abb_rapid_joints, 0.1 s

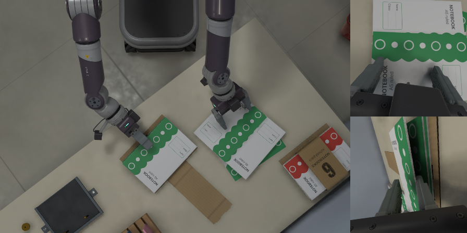R joints -2 75 1 51 -87 -38 -27, 752 -26 42, 62 64 -46, -32 -33 -89, 30. L joints 0 57 1 79 118 -24 -90, 665 269 26, 48 35 -80, 59 -80 0, 94. Torso joints 667. Base. Camera 812 63 1362, -11 0 -99, 2 100 0
T_ROB_R: MoveAbsJ [-2.2,75.4,1.2,50.8,-87.4,-37.8,-26.9], vmax, fine, tool0;
T_ROB_R: g_MoveTo 29.9;
T_ROB_L: MoveAbsJ [0.1,57.0,1.0,79.2,118.3,-23.7,-89.8], vmax, fine, tool0;
T_ROB_L: g_MoveTo 93.9;
Set_torso [667.1];
Set_base [0.0,0.0,0.0];

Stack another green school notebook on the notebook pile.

T_ROB_R: MoveAbsJ [-2.2,75.5,1.1,50.7,-87.5,-37.8,-26.7], vmax, fine, tool0;
T_ROB_L: MoveAbsJ [-2.7,51.3,4.9,86.6,114.4,-23.1,-81.8], vmax, fine, tool0;
Set_base [0.1,-0.1,0.0];
